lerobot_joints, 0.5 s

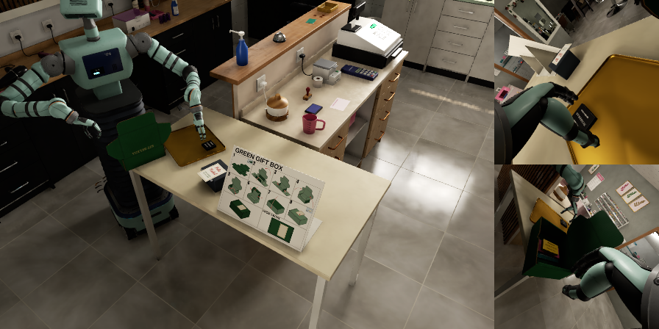R joints 28 72 -33 128 83 -54 14, 403 -194 1035, 17 9 -98, 56 81 17, 26, tips 13 20 105, 18 59 105, 3 58 105. L joints 32 45 -26 90 62 -75 43, 551 286 935, -1 0 -100, -99 15 1, 72, tips 13 3 105, 18 -82 105, 3 -82 105. Torso joints 342. Base. Camera 2054 -368 2113, -64 40 -65, 55 84 -2
{"right_j1.pos": 28.1, "right_j2.pos": 72.2, "right_j3.pos": -32.7, "right_j4.pos": 128.4, "right_j5.pos": 83.3, "right_j6.pos": -54.2, "right_j7.pos": 14.4, "right_grip.pos": 32, "right_thumb_x.pos": 12.5, "right_thumb_y.pos": 20.3, "right_thumb_z.pos": 104.5, "right_index_x.pos": 17.9, "right_index_y.pos": 58.6, "right_index_z.pos": 105.3, "right_middle_x.pos": 3.5, "right_middle_y.pos": 58.5, "right_middle_z.pos": 105.3, "left_j1.pos": 32.4, "left_j2.pos": 45.0, "left_j3.pos": -26.2, "left_j4.pos": 90.1, "left_j5.pos": 61.7, "left_j6.pos": -75.5, "left_j7.pos": 42.8, "left_grip.pos": 89, "left_thumb_x.pos": 12.8, "left_thumb_y.pos": 3.2, "left_thumb_z.pos": 104.5, "left_index_x.pos": 17.9, "left_index_y.pos": -81.6, "left_index_z.pos": 105.2, "left_middle_x.pos": 3.5, "left_middle_y.pos": -81.5, "left_middle_z.pos": 105.2, "t1.pos": 341.9, "forward.pos": 0.0, "left.pos": 0.0, "turn_left.pos": 0.0}

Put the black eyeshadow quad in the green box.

{"right_j1.pos": 28.0, "right_j2.pos": 72.3, "right_j3.pos": -32.6, "right_j4.pos": 128.5, "right_j5.pos": 83.3, "right_j6.pos": -54.1, "right_j7.pos": 14.4, "right_grip.pos": 32, "right_thumb_x.pos": 12.3, "right_thumb_y.pos": 20.3, "right_thumb_z.pos": 104.5, "right_index_x.pos": 17.9, "right_index_y.pos": 58.4, "right_index_z.pos": 105.3, "right_middle_x.pos": 3.5, "right_middle_y.pos": 58.2, "right_middle_z.pos": 105.2, "left_j1.pos": 36.4, "left_j2.pos": 41.3, "left_j3.pos": -25.9, "left_j4.pos": 78.5, "left_j5.pos": 55.3, "left_j6.pos": -72.8, "left_j7.pos": 46.2, "left_grip.pos": 89, "left_thumb_x.pos": 12.9, "left_thumb_y.pos": 3.1, "left_thumb_z.pos": 104.5, "left_index_x.pos": 17.8, "left_index_y.pos": -81.9, "left_index_z.pos": 105.1, "left_middle_x.pos": 3.5, "left_middle_y.pos": -81.9, "left_middle_z.pos": 105.2, "t1.pos": 341.9, "forward.pos": 0.0, "left.pos": 0.0, "turn_left.pos": 0.0}
